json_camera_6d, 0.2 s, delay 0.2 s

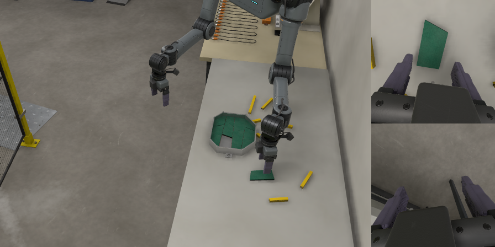R -125 -125 2026, -1 75 66, -57 -54 61, 94. L 323 165 1683, -1 75 66, -9 -66 75, 68. Base. Camera 1301, 1 -75 -66
{"right": {"position": [-0.125, -0.125, 2.026], "rotation": [-0.821, 0.374, -0.432, -0.572, -0.545, 0.614], "gripper": 0.094}, "left": {"position": [0.323, 0.165, 1.683], "rotation": [-0.996, 0.056, -0.073, -0.092, -0.659, 0.747], "gripper": 0.068}, "base": [0.000, 0.000, 0.000]}

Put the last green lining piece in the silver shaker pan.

{"right": {"position": [-0.126, -0.125, 2.024], "rotation": [-0.820, 0.373, -0.433, -0.572, -0.544, 0.614], "gripper": 0.094}, "left": {"position": [0.322, 0.169, 1.684], "rotation": [-0.996, 0.056, -0.073, -0.092, -0.658, 0.748], "gripper": 0.068}, "base": [0.000, 0.000, 0.000]}
